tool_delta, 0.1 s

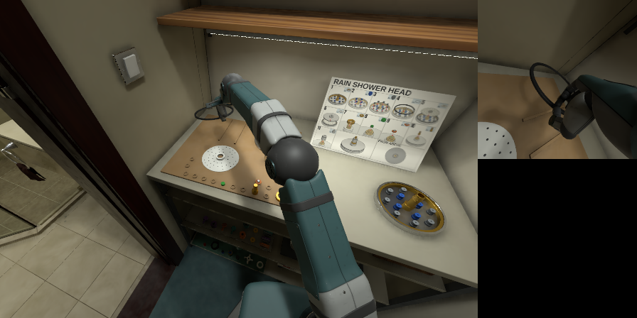R -76 462 698, -2 100 6, -34 -6 94, 0, tips 17 38 105, 19 54 108, 7 45 63. Base. Camera 581, 0 72 70, 100 0 0

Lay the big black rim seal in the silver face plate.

R500501497499500500500t502513494i503487491m500500500
